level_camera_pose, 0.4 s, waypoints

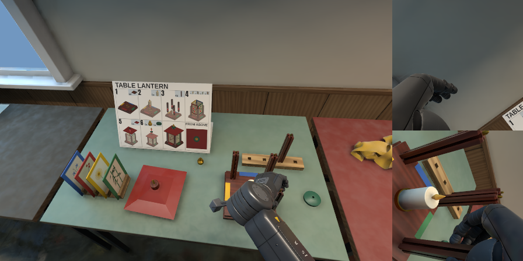R 192 602 251, 54 84 -12, 17 3 98, 15, tips 15 35 124, 23 64 123, 3 65 122, -12 74 122, -28 76 109. L -447 164 393, 11 87 49, -19 50 -85, 96, tips 15 12 123, 21 -106 124, 4 -106 125, -13 -107 122, -28 -104 102. Base. Camera 750, -5 75 66, 100 6 0
R548650313554584488517503598015t500500500i500500500m500500500r500500500l500500500 L388541348511587549481550415096t500500500i500500500m500500500r500500500l500500500 B500500500

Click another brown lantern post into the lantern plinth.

R547648313554583488517503598020t500497501i500502500m500504500r500503500l500503500
